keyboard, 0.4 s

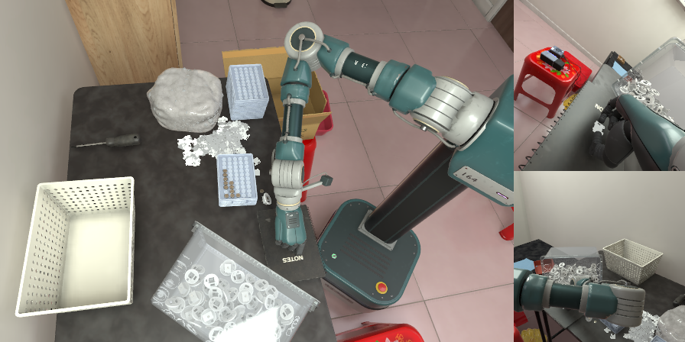R 185 935 310, 1 100 -4, 19 -5 -98, 8, tips 17 30 107, 18 62 109, 6 45 65, -10 42 58, -22 41 53. Camera 949, 9 87 49, 100 -10 0

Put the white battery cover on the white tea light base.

> a1 r20 w1 x8
